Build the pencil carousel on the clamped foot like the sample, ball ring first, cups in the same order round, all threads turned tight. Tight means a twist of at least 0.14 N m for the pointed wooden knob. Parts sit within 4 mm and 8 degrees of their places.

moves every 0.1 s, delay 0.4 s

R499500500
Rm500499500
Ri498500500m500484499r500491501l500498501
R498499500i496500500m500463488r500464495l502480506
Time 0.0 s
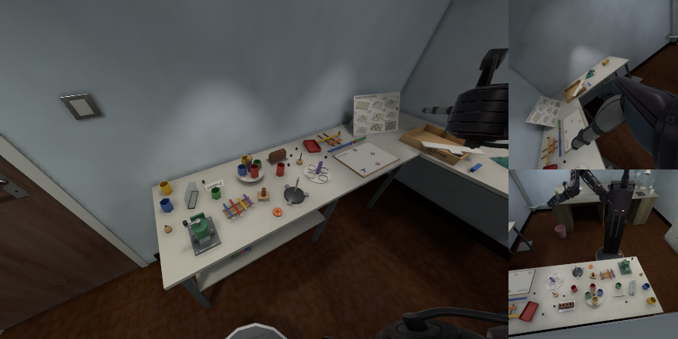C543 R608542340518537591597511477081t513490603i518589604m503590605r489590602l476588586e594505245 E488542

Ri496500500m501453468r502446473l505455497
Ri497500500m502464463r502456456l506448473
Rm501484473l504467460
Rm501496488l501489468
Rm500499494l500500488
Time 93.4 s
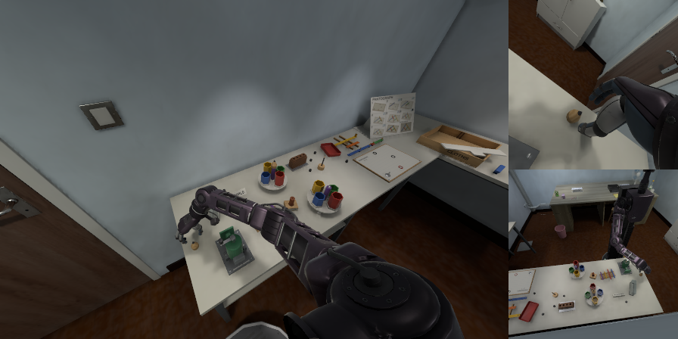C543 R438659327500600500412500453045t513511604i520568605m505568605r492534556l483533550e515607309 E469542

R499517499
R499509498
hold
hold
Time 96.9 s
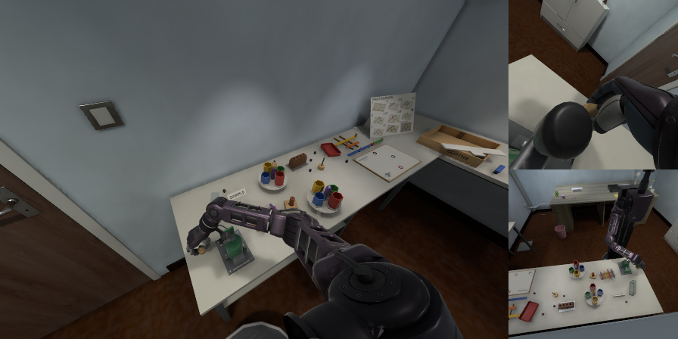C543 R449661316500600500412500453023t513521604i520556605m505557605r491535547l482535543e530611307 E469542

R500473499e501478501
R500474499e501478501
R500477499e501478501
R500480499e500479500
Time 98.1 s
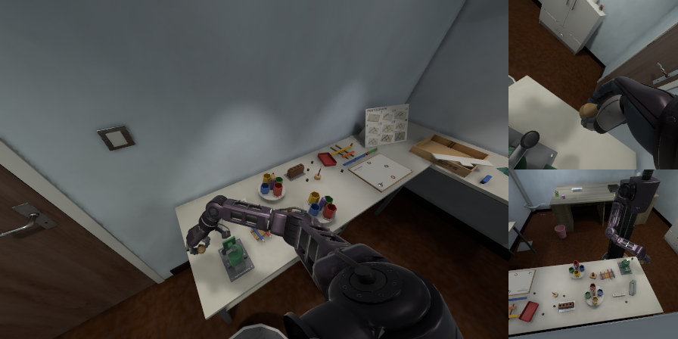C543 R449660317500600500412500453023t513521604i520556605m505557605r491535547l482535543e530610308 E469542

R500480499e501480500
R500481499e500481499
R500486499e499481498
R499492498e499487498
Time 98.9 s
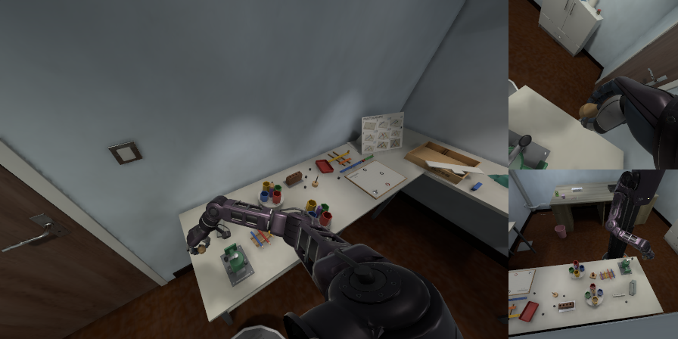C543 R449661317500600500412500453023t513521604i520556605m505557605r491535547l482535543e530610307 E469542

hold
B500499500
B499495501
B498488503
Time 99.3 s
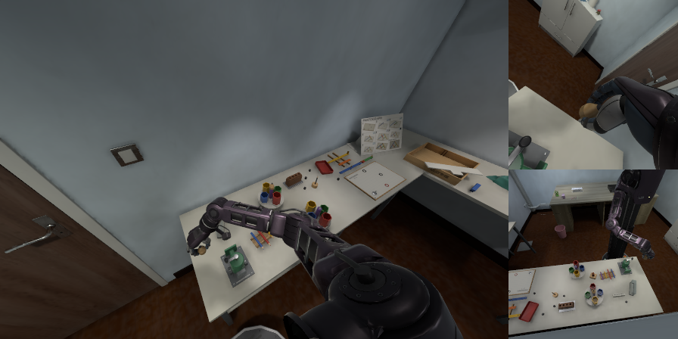C543 R449662316500600500412500453023t513521604i520556605m505557605r491535547l482535543e530611307 E469542

B498482505
B498476506
B497471507
B495466509
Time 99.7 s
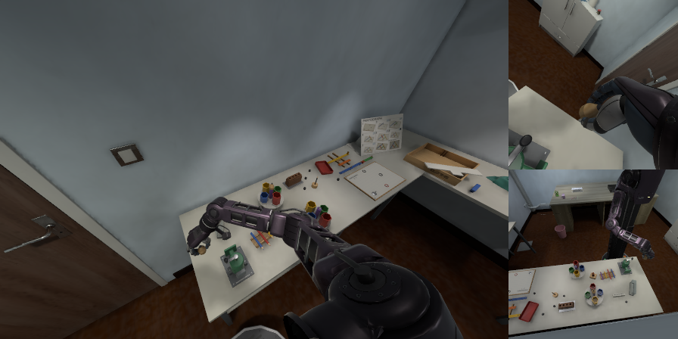C543 R449662317500600500412500453023t513521604i520556605m505557605r491535547l482535543e530611307 E469542

B495461510
B495456511
B494452512
B494448514
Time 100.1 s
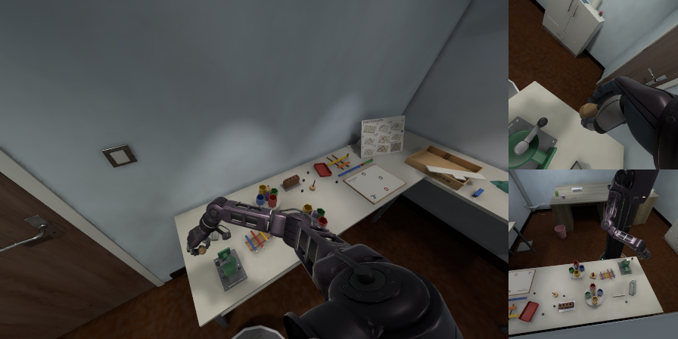C543 R449662316500600500412500453023t513521604i520556605m505557605r491535547l482535543e529611306 E469542

Ri500494499m500494498r500501499 B494445514
B493442515
B493440515
B493439516
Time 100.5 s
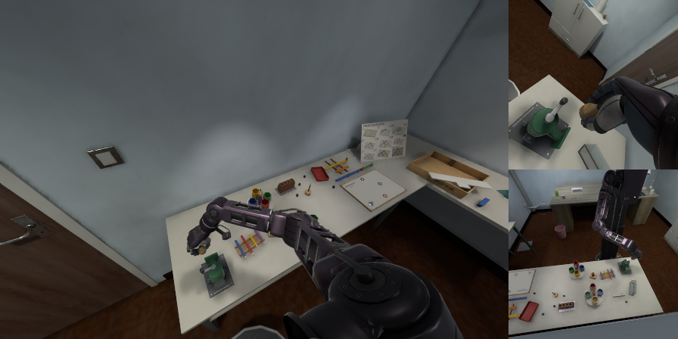C543 R449662317500600500412500453023t513521604i520556605m505557605r491535547l482535543e530611308 E469542

B493437516
B493436516
B493436516
B492437516
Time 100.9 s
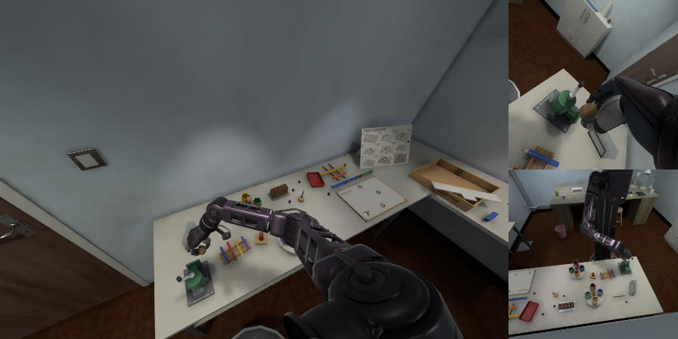C543 R449662317500600500412500453023t513521604i520556605m505556605r491536547l482535543e527611306 E469542

B492438516
B493440516
B494441515
B494444514
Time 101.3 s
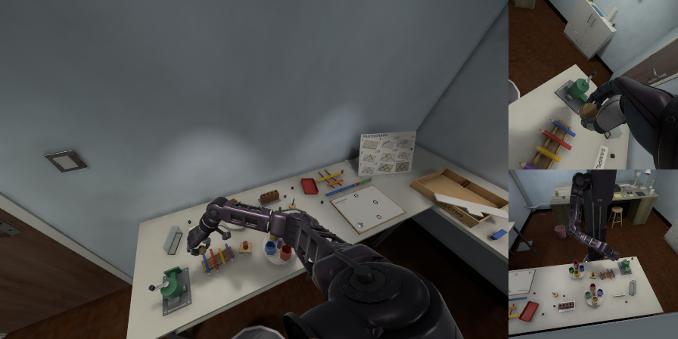C543 R449662316500600500412500453023t513521604i520556605m506556605r491536547l482535543e527611306 E469542

B494448513
B494452513
B494455512
B495461510
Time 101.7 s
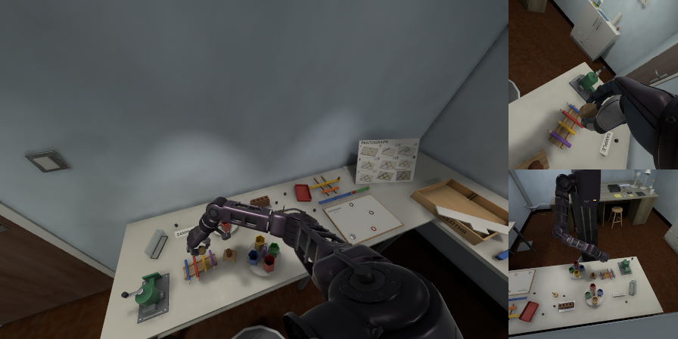C543 R449662316500600500412500453023t513521604i520556605m506556605r491536547l482535543e527611306 E469542

B496465508
B497471507
B497476506
B498482505
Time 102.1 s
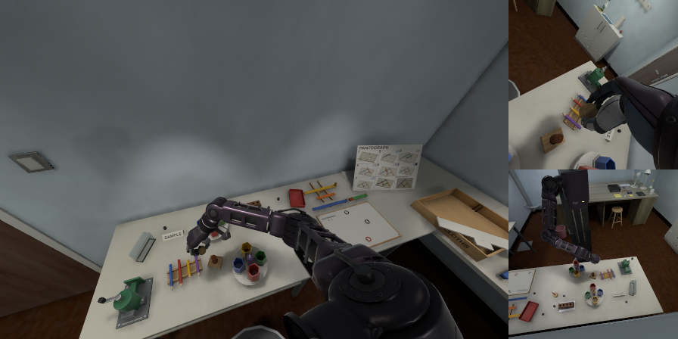C543 R448662316500600500412500453023t513521604i520556605m506556605r491536547l482535543e527611306 E469542

B498487504
B499494502
hold
hold
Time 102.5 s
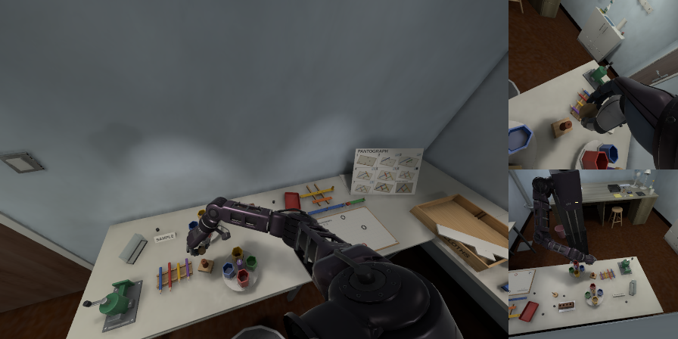C543 R448662316500600500412500453023t513521604i520556605m506556605r491536547l482535543e528611306 E469542

R504502500500497500500
R512505501500492500500
R520508503500488500500
R524510503500485500500
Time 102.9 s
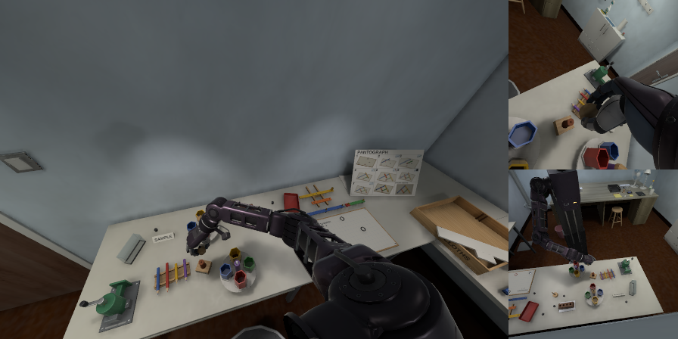C543 R448662316500600500412500453023t513521604i520556605m506556605r491536547l482535543e529611307 E469542

R526512503500483500500
R526512502500482500500e507494506
R526512503500482499500e506489510
R526512503500482499500e505487511
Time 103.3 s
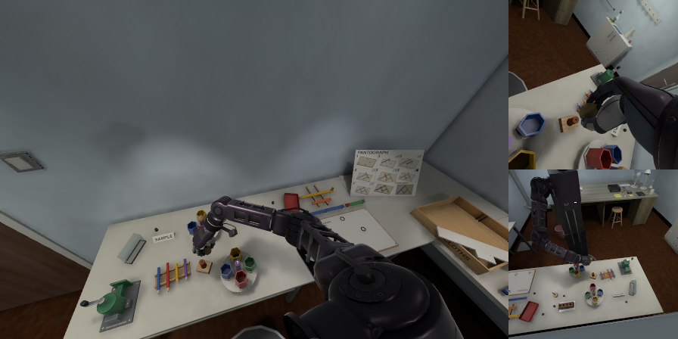C543 R453664317500600500417500444023t513521604i520556605m506556605r491536547l482535543e531610308 E469542

R526511504500483500500e504488510
R525511503500484500500e503490507
R520509502500487500500e501493505
R513505501500491500500e500496504
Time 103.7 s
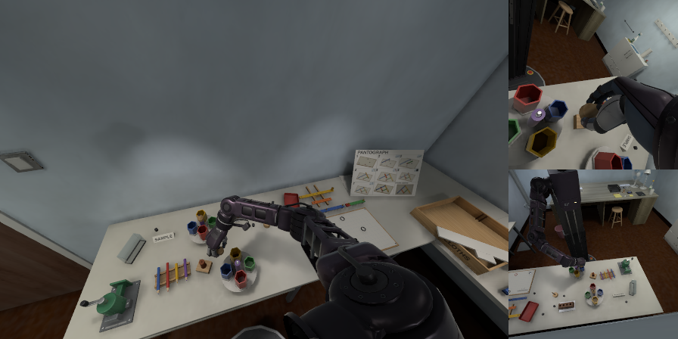C543 R466669319500600500437500423023t513521604i520556605m506556605r491536547l482535543e534608310 E469542

R506502500500495500500t502511497i499494498
hold
hold
hold
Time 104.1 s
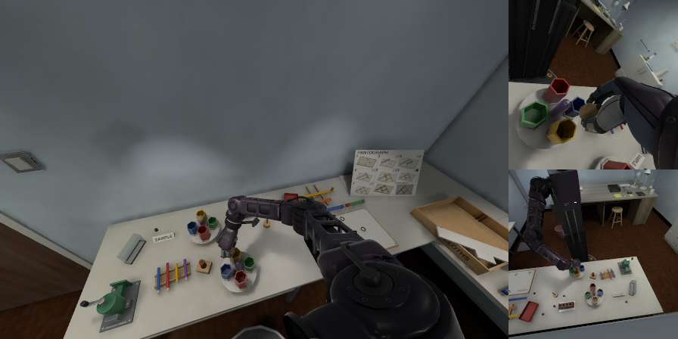C543 R475674320500600500453500412023t513521604i520556605m506556605r491536547l482535543e536604313 E469542

hold
hold
hold
R503503493e505498501
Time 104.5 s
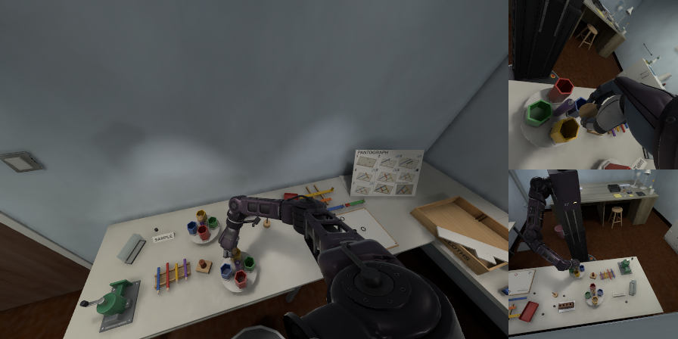C543 R476674321500600500457500410023t514521604i520556605m505556605r491536547l482535543e536603314 E469542

R506506487e509497501
R509508483e512499499
R510509483
R507510487
R503509493
R500506497
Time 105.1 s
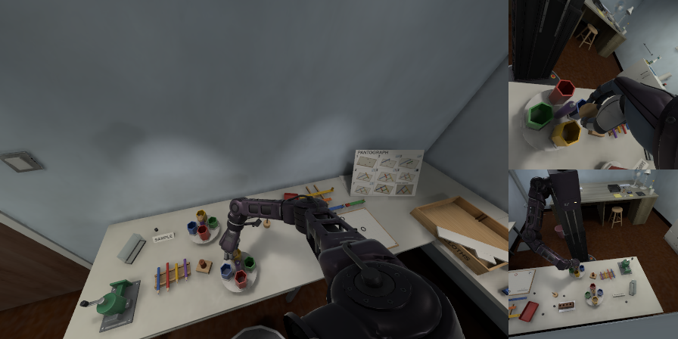C543 R478675318500600500457500410023t514521604i520556605m505556605r491536547l482535543e537602314 E469542

hold
hold
R500499499
hold
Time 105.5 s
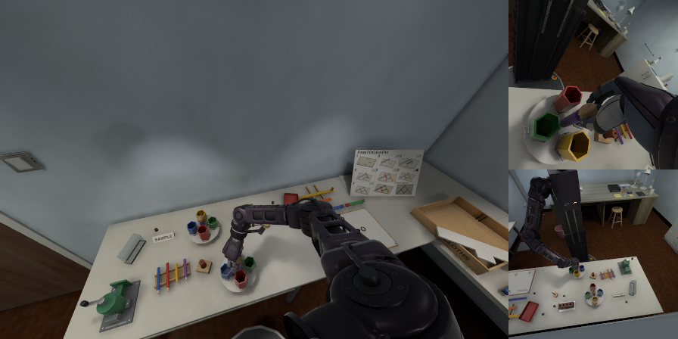C543 R480679314500600500457500410023t514521604i520556605m505556605r491536547l482535543e540604312 E469542

hold
hold
R499501499
R499503500
R499504500
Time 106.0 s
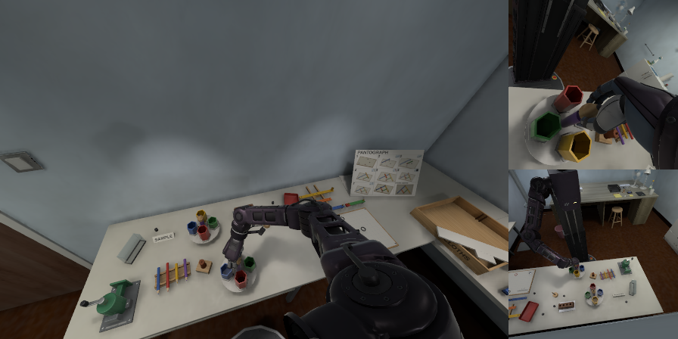C543 R481680314500600500457500410023t514521604i520556605m505556605r491536547l482535543e540604312 E469542

R500504499
R500505499t500511498
R500505499
R499503499
R499500499
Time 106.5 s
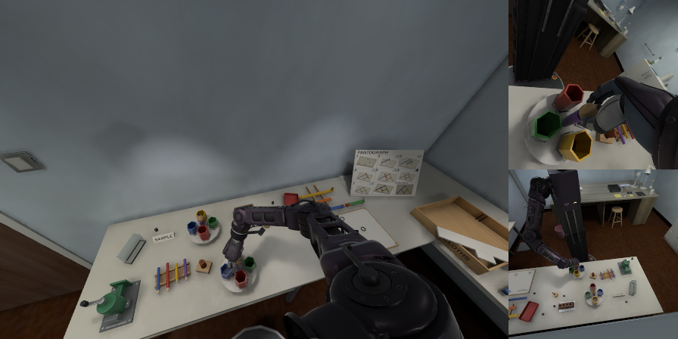C543 R481681314500600500457500410023t514521604i520556605m505556605r491536547l482535543e539605312 E469542

hold
R500500500
hold
hold
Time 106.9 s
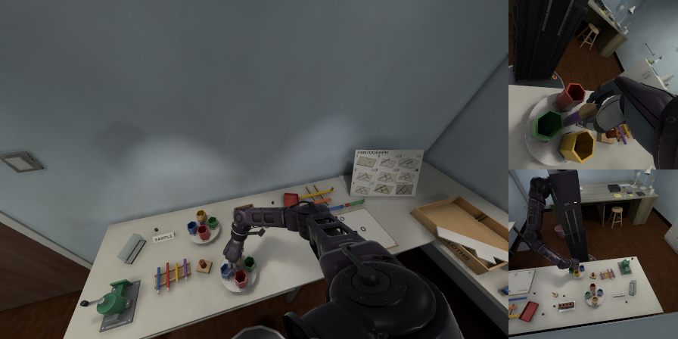C543 R481683314500600500457500410023t513521604i520556605m505556605r491536547l482535543e539605312 E469542

hold
R500500499500501499500
R500500499500506499500t500515496i498491498m499492497
R500500499500524500500t501517495
R500501499501543500500
R500501499501553500500
